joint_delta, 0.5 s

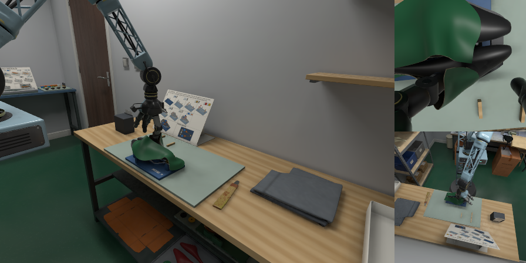R joints -15 40 -24 117 31 30 -105, 629 -48 138, -1 -1 -100, 30 96 -1, 89, tips 0 -29 176, 30 124 157, 0 83 178, -30 125 157. Torso joints 583. Base. Camera -36 -726 514, 79 50 -36, 55 -84 4

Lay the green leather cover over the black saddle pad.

R497498498499498504503488t500511500i500500500m500494500r500499501 B500500500
